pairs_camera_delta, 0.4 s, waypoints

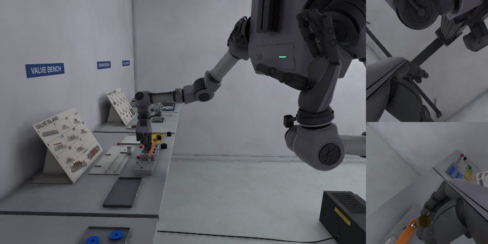R -174 125 1281, -1 97 23, 16 23 -96, 18, tips 16 30 124, 22 64 125, 5 63 125, -12 43 56, -28 40 51. L 188 -146 485, -78 -60 -19, -63 76 15, 96, tips 15 12 123, 26 -105 124, 5 -106 125, -16 -106 122, -40 -102 103. Base. Camera 545, 1 -97 -24

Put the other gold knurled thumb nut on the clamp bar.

R: position x=+4 y=+5 z=+0 rotation rx=+0.7 ry=-16.4 rz=-4.4 grip=-15 thumb thumb_x=+2 thumb_y=+18 thumb_z=-5 index index_x=-1 index_y=-8 index_z=-2 middle middle_x=+0 middle_y=-9 middle_z=-4 ring ring_x=+0 ring_y=+0 ring_z=+0 little little_x=+0 little_y=+0 little_z=+0 | L: position x=+0 y=+0 z=+0 thumb thumb_x=+0 thumb_y=+0 thumb_z=+0 index index_x=+0 index_y=+0 index_z=+0 middle middle_x=+0 middle_y=+0 middle_z=+0 | base forward=+0 left=+0 turn_left=+0.0
